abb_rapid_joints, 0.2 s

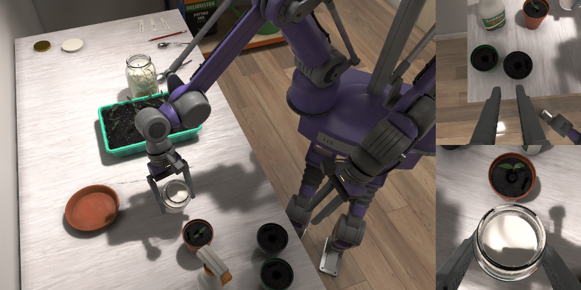R joints 32 31 126 25 84 88, 463 -386 82, 19 30 -93, 85 -53 0, 77. L joints -22 1 119 10 58 152, 410 -47 188, 33 -33 -88, -71 -70 0, 23. Torso joints 291. Camera 912 -49 976, -58 -28 -77, -43 90 0
T_ROB_R: MoveAbsJ [31.7,31.1,125.5,25.2,83.9,87.9], vmax, fine, tool0;
T_ROB_R: g_MoveTo 77.1;
T_ROB_L: MoveAbsJ [-21.8,1.3,118.6,9.9,57.6,152.3], vmax, fine, tool0;
T_ROB_L: g_MoveTo 22.8;
Set_torso [291.5];

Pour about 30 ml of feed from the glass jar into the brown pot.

T_ROB_R: MoveAbsJ [27.7,30.2,123.9,16.0,82.7,92.8], vmax, fine, tool0;
T_ROB_R: g_MoveTo 67.1;
